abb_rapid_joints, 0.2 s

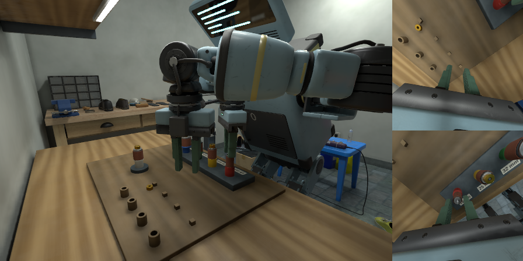R joints 134 -10 -94 85 -77 86 121, 401 138 105, 1 -2 -100, -46 -89 1, 28. L joints 127 34 -87 86 95 -97 -90, 575 189 127, 0 0 -100, -61 79 0, 28. Torso joints 350. Base. Camera 780 526 308, -55 -80 -25, -82 57 -3
T_ROB_R: MoveAbsJ [134.3,-9.7,-94.1,85.1,-77.1,85.9,121.3], vmax, fine, tool0;
T_ROB_R: g_MoveTo 27.8;
T_ROB_L: MoveAbsJ [127.5,33.8,-87.0,85.6,94.9,-96.9,-90.0], vmax, fine, tool0;
T_ROB_L: g_MoveTo 27.6;
Set_torso [350.2];
Set_base [0.0,0.0,0.0];

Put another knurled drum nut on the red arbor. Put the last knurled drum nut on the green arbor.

T_ROB_R: MoveAbsJ [135.6,-9.1,-92.6,84.9,-75.9,87.4,119.7], vmax, fine, tool0;
T_ROB_L: MoveAbsJ [127.3,33.3,-87.0,85.3,94.8,-96.8,-89.8], vmax, fine, tool0;
T_ROB_L: g_MoveTo 31.6;
